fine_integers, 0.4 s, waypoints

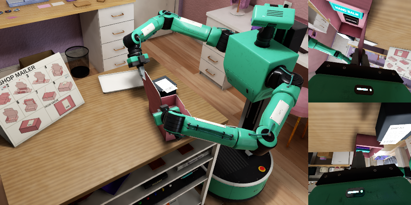R 663 -168 1018, -5 66 -75, -97 -21 -12, 0. L 704 111 1026, -20 -85 -49, 98 -13 -16, 8. Base. Camera 1169 932 1864, -35 -68 -64, -90 44 3
66325,-16785,101786,-20059,15389,6406,0,70428,11138,102588,16705,16117,-11355,803,0,0,0

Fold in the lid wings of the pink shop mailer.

67357,-16859,102021,-19003,15874,7084,0,70405,11145,102609,16695,16152,-11360,560,3,0,2
